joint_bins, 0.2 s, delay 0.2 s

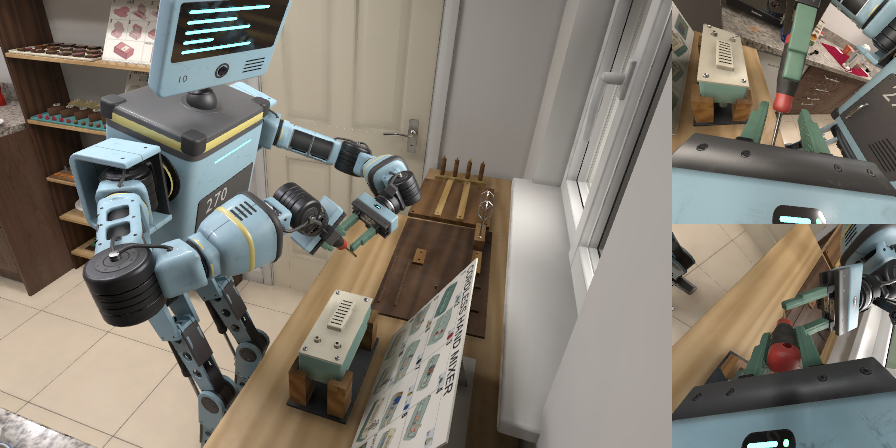R joints 105 55 -83 119 106 -52 -89, 433 -98 225, 12 70 -71, 46 59 66, 33. L joints 84 21 -69 79 -47 72 -58, 446 -48 197, -47 -81 -36, -88 40 24, 42. Torso joints 483. Base. Camera 714 -910 760, -28 82 -50, 94 33 2

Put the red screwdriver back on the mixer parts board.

128 128 128 128 128 128 128 1 128 128 128 129 127 126 129 98 128 128 128 128
